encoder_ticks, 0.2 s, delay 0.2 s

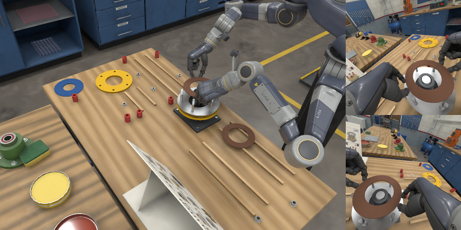R joints 48 73 -85 113 51 -64 70, 489 -64 171, 0 38 -92, 100 7 2, 7, tips 13 31 125, 15 62 126, 6 44 74, -10 40 66, -20 34 61. L joints 49 62 -78 116 44 -77 67, 481 87 172, 3 -36 -93, -100 -2 -2, 6, tips 14 -32 124, 15 -62 125, 6 -44 74, -10 -40 66, -19 -34 60. Torso joints 623. Base. Camera 696 921 896, -8 -71 -70, -100 8 4
2591,2875,1079,3331,2627,1317,2843,7,13,31,125,15,62,126,6,44,74,-10,40,66,-20,34,61,2603,2754,1163,3373,2548,1176,2805,6,14,-32,124,15,-62,125,6,-44,74,-10,-40,66,-19,-34,60,623,0,0,2048

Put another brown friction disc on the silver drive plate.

2596,2845,1052,3323,2606,1343,2831,6,16,32,124,15,62,125,6,44,74,-10,40,65,-19,34,61,2613,2721,1129,3367,2514,1205,2796,6,15,-32,125,16,-62,125,6,-44,74,-10,-41,66,-19,-34,60,623,0,0,2048
